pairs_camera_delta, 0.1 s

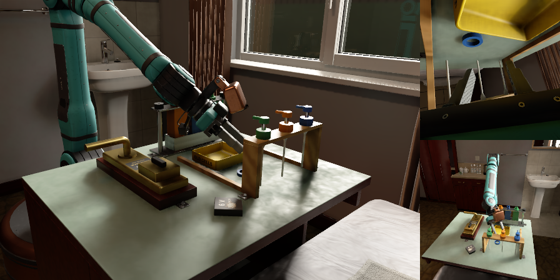R 77 10 928, 75 66 9, 17 -32 93, 53. Camera 386, 1 -95 -33

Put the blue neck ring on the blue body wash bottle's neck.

position x=+7 y=+39 z=-11 rotation rx=+0.1 ry=-0.4 rz=-0.1
